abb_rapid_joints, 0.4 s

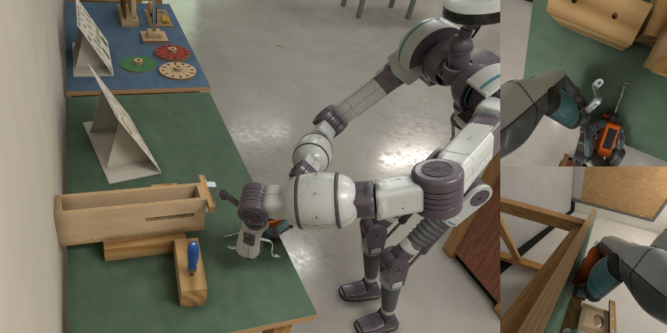R joints 51 19 -60 97 5 -26 -45, 732 168 827, 93 11 -36, -11 99 2, 36, tips 26 30 154, 30 87 155, 5 85 154. L joints 106 41 -105 66 109 -79 78, 775 269 879, -49 -63 -61, -28 -55 79, 2, tips 21 -47 153, 29 -69 155, 6 -69 154. Torso joints 490. Base. Camera 1146 1197 1888, -26 -76 -60, -97 23 13
T_ROB_R: MoveAbsJ [51.2,19.1,-59.5,97.4,4.6,-25.7,-44.6], vmax, fine, tool0;
T_ROB_R: g_MoveTo 35.6;
T_ROB_R: Set_thumb [26.1,29.9,153.5];
T_ROB_R: Set_index [30.1,86.7,154.8];
T_ROB_R: Set_middle [4.9,85.1,153.8];
T_ROB_L: MoveAbsJ [105.9,40.8,-105.1,65.5,108.6,-79.2,78.0], vmax, fine, tool0;
T_ROB_L: g_MoveTo 1.5;
T_ROB_L: Set_thumb [21.4,-46.6,152.8];
T_ROB_L: Set_index [28.7,-68.6,154.6];
T_ROB_L: Set_middle [5.8,-68.5,154.0];
Set_torso [490.3];
Set_base [0.0,0.0,0.0];

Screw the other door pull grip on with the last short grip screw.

T_ROB_R: MoveAbsJ [52.1,18.9,-59.8,96.3,5.4,-25.2,-44.6], vmax, fine, tool0;
T_ROB_R: g_MoveTo 20.3;
T_ROB_R: Set_thumb [27.2,57.8,145.5];
T_ROB_R: Set_index [29.6,69.3,150.3];
T_ROB_R: Set_middle [5.2,78.6,151.3];
T_ROB_L: g_MoveTo 0.0;
T_ROB_L: Set_thumb [26.1,-69.6,143.8];
T_ROB_L: Set_index [28.9,-52.8,148.6];
T_ROB_L: Set_middle [6.0,-61.3,150.7];
Set_base [-0.1,0.0,0.0];
